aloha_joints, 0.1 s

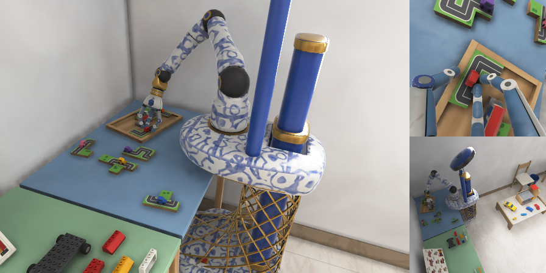R joints 62 59 41 111 -14 29 -8, 463 -85 781, 13 48 -87, 97 -24 1, 31, tips 0 -45 147, 11 6 146, -11 6 147. Torso joints 534. Base. Camera -117 944 1436, 23 -83 -51, -95 -31 7
[1.087, 1.030, 0.722, 1.940, -0.241, 0.511, -0.140, 0.22, 0.000, -0.045, 0.147, 0.011, 0.006, 0.146, -0.011, 0.006, 0.147, 0.534, 0.000, 0.000, 0.000]

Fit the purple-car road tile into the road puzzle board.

[1.090, 1.022, 0.726, 1.943, -0.237, 0.516, -0.139, 0.22, 0.000, -0.046, 0.147, 0.011, 0.006, 0.147, -0.011, 0.006, 0.147, 0.534, 0.000, 0.000, 0.000]
